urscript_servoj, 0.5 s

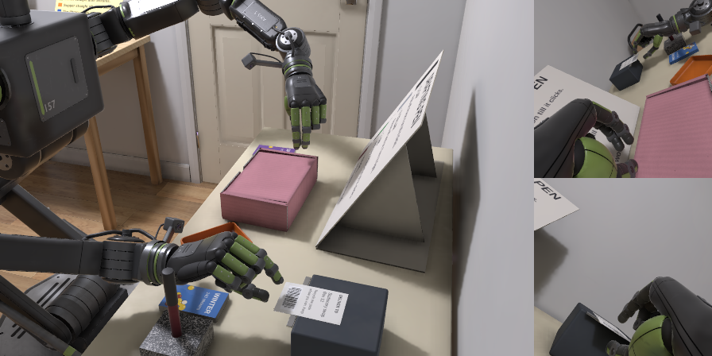R joints 60 58 -78 86 -51 -36 128, 682 -345 82, 87 0 -49, 49 0 87, 14, tips 15 27 124, 15 67 126, 6 44 74, -10 40 66, -21 39 60. L joints 112 26 -129 70 -8 33 112, 620 59 111, 14 -27 -95, -41 86 -30, 16, tips 15 -31 124, 24 -62 125, 6 -62 125, -10 -40 66, -22 -39 59. Torso joints 256. Base. Camera 858 -855 561, -28 82 -49, 95 31 -2
servoj([1.0465, 1.0108, -1.3559, 1.5060, -0.8949, -0.6273, 2.2262]) # right
rq_move(218) # right
set_thumb([0.015, 0.027, 0.124]) # right
set_index([0.015, 0.067, 0.126]) # right
set_middle([0.006, 0.044, 0.074]) # right
set_ring([-0.010, 0.040, 0.066]) # right
set_little([-0.021, 0.039, 0.060]) # right
servoj([1.9464, 0.4562, -2.2455, 1.2220, -0.1391, 0.5727, 1.9556]) # left
rq_move(212) # left
set_thumb([0.015, -0.031, 0.124]) # left
set_index([0.024, -0.062, 0.125]) # left
set_middle([0.006, -0.062, 0.125]) # left
set_ring([-0.010, -0.040, 0.066]) # left
set_little([-0.022, -0.039, 0.059]) # left
set_torso([0.256])
set_base([0.000, 0.000, 0.0000])

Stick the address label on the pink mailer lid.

servoj([1.0489, 0.9595, -1.3388, 1.4145, -0.9375, -0.5890, 2.2732]) # right
rq_move(246) # right
set_thumb([0.015, 0.034, 0.124]) # right
set_index([0.016, 0.058, 0.126]) # right
set_index([0.024, -0.063, 0.125]) # left
set_little([-0.021, -0.039, 0.059]) # left
set_base([0.000, 0.000, -0.0002])
